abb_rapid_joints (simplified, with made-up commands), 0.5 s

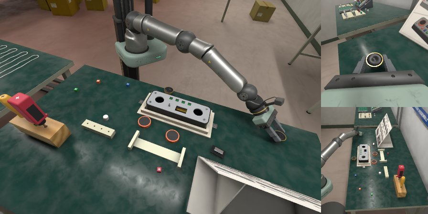R joints -15 81 -1 29 -1 8 2, 940 234 32, 86 21 -46, 24 -97 0, 48. Torso joints 440. Base. Camera 933 -393 550, -53 38 -76, 52 85 6
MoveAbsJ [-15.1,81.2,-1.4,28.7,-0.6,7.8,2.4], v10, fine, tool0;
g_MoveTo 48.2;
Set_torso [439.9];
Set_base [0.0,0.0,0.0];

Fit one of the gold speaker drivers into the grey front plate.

MoveAbsJ [-15.2,63.9,-1.9,60.3,-0.3,-6.7,2.3], v300, fine, tool0;
g_MoveTo 38.3;
